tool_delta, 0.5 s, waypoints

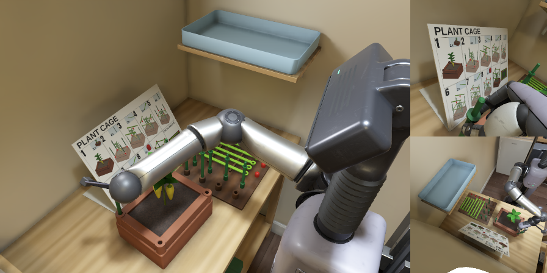R -238 683 558, -46 88 8, 22 2 98, 2, tips 12 27 104, 14 45 106, 5 37 58, -9 31 53. Base. Camera 1657, 1 65 76, 100 -1 0

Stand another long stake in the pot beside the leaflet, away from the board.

R503500494500500500508t500493500i499509499m500500500r500500500
